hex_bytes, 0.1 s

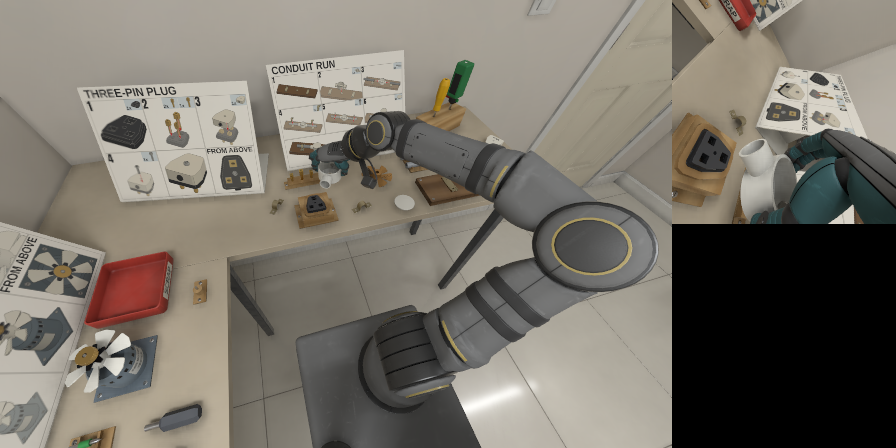R -13 431 495, 0 91 41, -97 -10 23, 52, tips 13 9 104, 18 73 106, 4 72 105. Base. Head -16 53. Camera 577, 0 80 60, 100 0 0

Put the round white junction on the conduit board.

75F70282E8657E28A58BD800800800800800800800800800800800800800800
